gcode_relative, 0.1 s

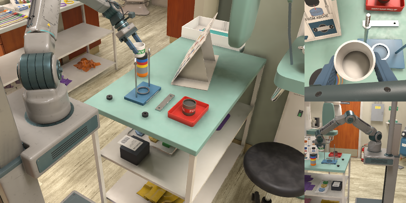R 645 29 199, 9 -64 -76, -99 -14 0, 57. Base. Camera -455 -750 820, 69 44 -57, 54 -84 0

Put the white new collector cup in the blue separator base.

G91 G1 X-14.4 Y-0.4 Z-18.3 A-0.2 B0.2 C-1.3 S45.2
